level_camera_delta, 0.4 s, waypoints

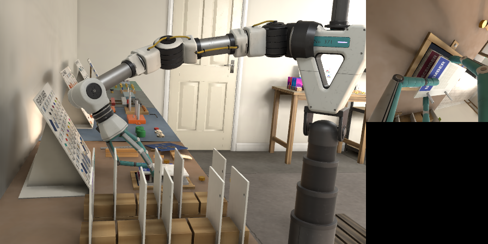R -102 392 1146, 55 83 11, 81 -56 17, 88, tips 0 23 184, 57 30 202, -57 30 202. Base. Camera 1222, 1 19 98, 100 -6 0

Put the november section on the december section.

R500518500500500500485t500500500i490499501m510499501
